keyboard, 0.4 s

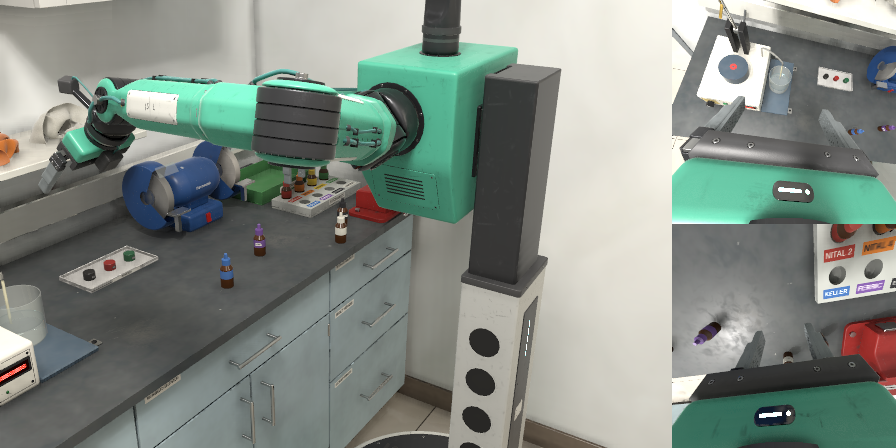R -113 674 1920, -1 100 0, 53 0 85, 59. L -445 405 1157, -59 71 39, 54 -1 84, 110. Base. Camera 832, 0 39 92, 100 -1 0

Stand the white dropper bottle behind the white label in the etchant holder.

R> d67 f1 s52 L> d1
